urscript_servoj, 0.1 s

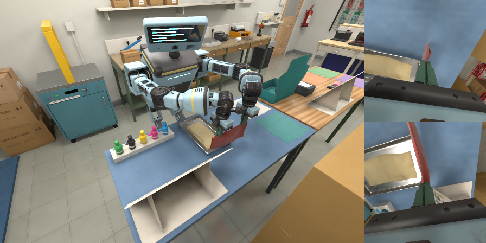R joints 120 4 -84 50 90 -97 -43, 624 -42 153, -2 0 -100, 100 0 -2, 2. L joints 120 19 -85 63 -90 97 -45, 626 140 155, 1 0 -100, 100 1 1, 2. Torso joints 410. Base. Camera 1045 -528 740, -66 41 -63, 53 85 -1
servoj([2.0932, 0.0611, -1.4725, 0.8725, 1.5660, -1.6984, -0.7527]) # right
rq_move(250) # right
servoj([2.0948, 0.3341, -1.4852, 1.1056, -1.5684, 1.6897, -0.7857]) # left
rq_move(250) # left
set_torso([0.410])
set_base([0.000, 0.000, 0.0000])

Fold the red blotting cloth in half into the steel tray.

servoj([2.0933, 0.0533, -1.4739, 0.8600, 1.5652, -1.6991, -0.7579]) # right
rq_move(248) # right
servoj([2.0934, 0.3350, -1.4850, 1.1015, -1.5682, 1.6886, -0.7905]) # left
rq_move(248) # left
set_base([-0.004, -0.010, -0.0001])
